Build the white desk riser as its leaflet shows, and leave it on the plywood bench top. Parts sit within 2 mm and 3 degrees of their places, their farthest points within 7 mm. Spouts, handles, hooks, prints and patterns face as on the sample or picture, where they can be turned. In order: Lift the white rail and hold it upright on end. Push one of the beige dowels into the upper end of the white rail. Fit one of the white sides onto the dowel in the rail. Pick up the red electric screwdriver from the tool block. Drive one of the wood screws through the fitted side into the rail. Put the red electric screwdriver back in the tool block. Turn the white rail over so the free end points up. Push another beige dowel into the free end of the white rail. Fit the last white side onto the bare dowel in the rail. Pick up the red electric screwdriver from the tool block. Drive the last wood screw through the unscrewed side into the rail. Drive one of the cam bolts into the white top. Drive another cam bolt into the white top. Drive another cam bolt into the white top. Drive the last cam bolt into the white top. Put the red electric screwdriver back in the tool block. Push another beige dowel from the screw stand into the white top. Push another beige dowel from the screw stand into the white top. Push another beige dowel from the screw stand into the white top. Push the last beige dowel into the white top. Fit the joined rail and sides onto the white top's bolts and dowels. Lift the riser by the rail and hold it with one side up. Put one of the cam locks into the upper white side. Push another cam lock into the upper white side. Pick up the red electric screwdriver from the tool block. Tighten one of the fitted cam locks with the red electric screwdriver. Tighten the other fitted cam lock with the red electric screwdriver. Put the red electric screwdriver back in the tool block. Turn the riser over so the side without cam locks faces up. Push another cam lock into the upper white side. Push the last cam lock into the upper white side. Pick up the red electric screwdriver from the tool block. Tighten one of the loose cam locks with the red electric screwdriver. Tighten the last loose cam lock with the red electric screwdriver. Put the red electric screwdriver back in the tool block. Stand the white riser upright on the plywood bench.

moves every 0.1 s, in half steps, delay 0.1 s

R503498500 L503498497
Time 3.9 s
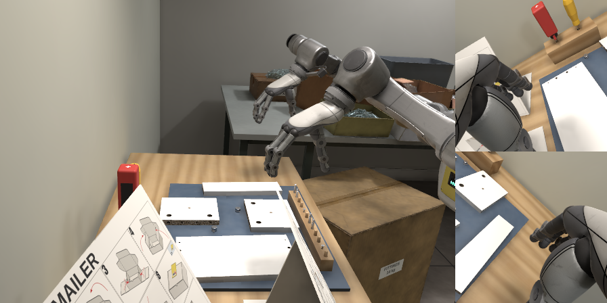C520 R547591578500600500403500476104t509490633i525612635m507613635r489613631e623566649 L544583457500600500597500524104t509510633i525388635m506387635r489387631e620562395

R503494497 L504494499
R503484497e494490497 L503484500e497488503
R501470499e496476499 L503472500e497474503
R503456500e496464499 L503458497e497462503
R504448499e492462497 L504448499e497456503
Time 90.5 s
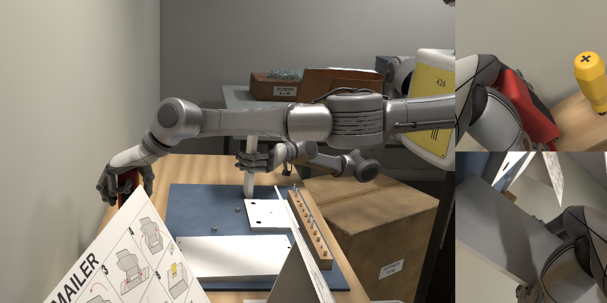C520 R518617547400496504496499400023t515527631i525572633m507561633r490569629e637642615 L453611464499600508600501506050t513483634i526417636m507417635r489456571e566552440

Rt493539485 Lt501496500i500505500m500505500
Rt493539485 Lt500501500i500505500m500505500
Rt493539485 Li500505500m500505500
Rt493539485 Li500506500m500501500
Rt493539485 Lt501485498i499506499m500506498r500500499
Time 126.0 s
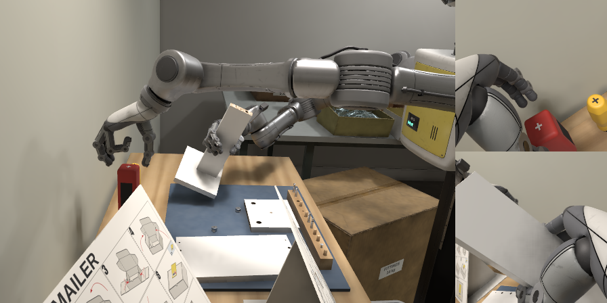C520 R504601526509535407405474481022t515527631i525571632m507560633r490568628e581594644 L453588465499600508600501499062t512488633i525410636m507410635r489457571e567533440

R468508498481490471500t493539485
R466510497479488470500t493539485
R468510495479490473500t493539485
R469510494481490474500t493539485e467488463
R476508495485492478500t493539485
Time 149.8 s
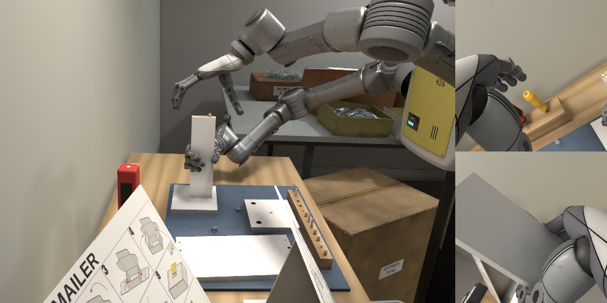C520 R493610525527504404404501473022t515528631i526571632m507560632r489568628e571591633 L496568500494600497599506510104t507525626i525374626m506370624r489372621e578509428

Rt493539485 L558544474500502503500t499498501i500502501m500502501
Rt493539485m499496499 L547568502500500503500t500501499i500498499m500501500
Rt493539485 L535588522500500503500t500496501i500499500e479548504
Rt493539485 L531596532499500504500t499495502i500501500m500501501e471552516
Rt493539485m500495499 L529600533500502506500t500501499i500500501m500500501e470562518
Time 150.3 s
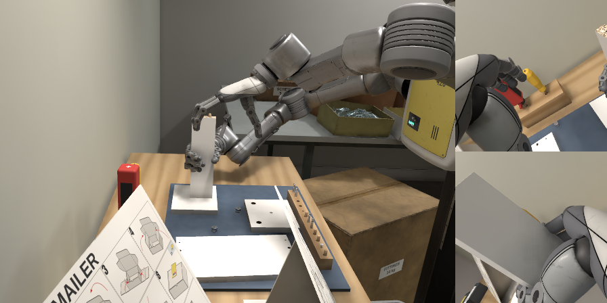C520 R493610524527504404404501473022t515528631i526571632m506560633r489568628e571591633 L508584498490599497599510510104t507523627i525373625m506372625r489372621e578518423

Rt493539485 L529598533501502504500i500499500m500500501e470570518
Rt493539485m500494498 L528598532501502504500e471574519
Rt493539485 L529598533501500504500e473574524
Rt493539485 L530600535501500504500e474580531
Rt493539485 L529598533501502504500e478580529
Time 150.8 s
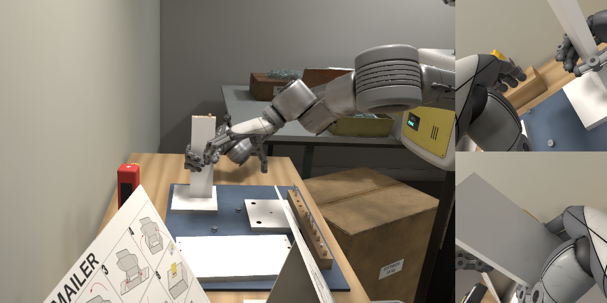C520 R493610524527504404404501473022t515528631i526571632m507561633r489568628e571591633 L514607506486599498599514509104t507523626i525373625m506372626r489372621e572532428

Rt493539485m499495498 L528594532501502504500e481578529
Rt493539485 L526586527501502504500
Rt493539485 L521564519
Rt493539485 L514540512500500503500
Rt493539485 L507518504
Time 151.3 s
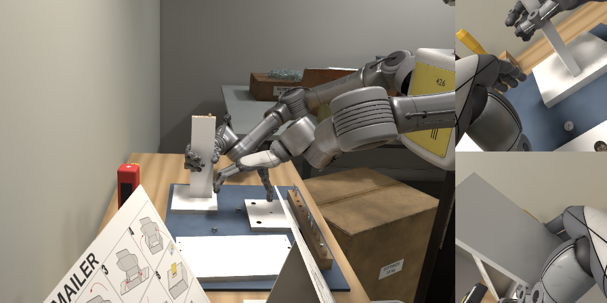C520 R493610525527504404404501473022t515528631i526571632m506560632r489568628e571591632 L521631514483598499598517508104t507523626i525372625m506372626r489372621e568552435

Rt493539485
Rt493539485
Rt493539485
Rt493539485 L501500499
Rt493539485 L503506500
Rt493539485 L504516499501500499500
